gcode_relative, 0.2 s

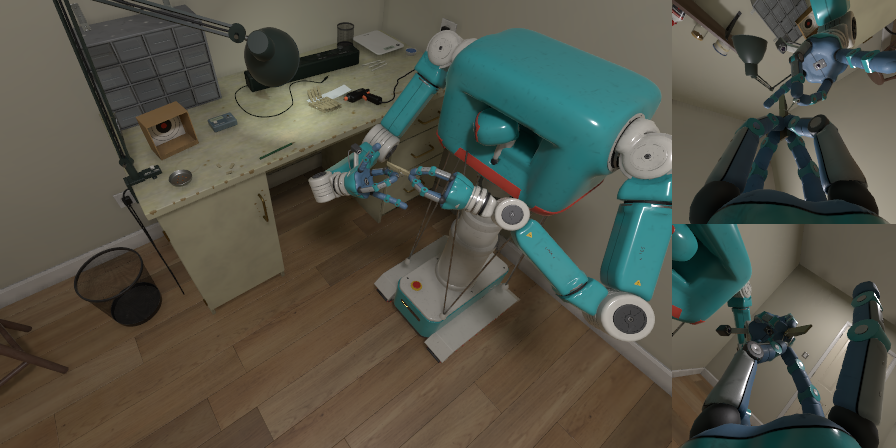R 418 -58 968, -43 75 51, 87 49 3, 0, tips 0 -6 123, 86 0 116, 0 4 123, -87 0 116. L 397 -14 995, 49 -87 10, -4 -14 -99, 3, tips 0 8 122, 5 0 122, 0 -8 123, -4 0 123. Camera 881 372 1540, -37 -52 -77, -82 57 1

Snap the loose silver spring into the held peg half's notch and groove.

T1 G91 G1 X0.3 Y0.6 Z2.2
T2 G91 G1 X0.0 Y0.0 Z0.0 A0.0 B0.0 C0.0 S0.0
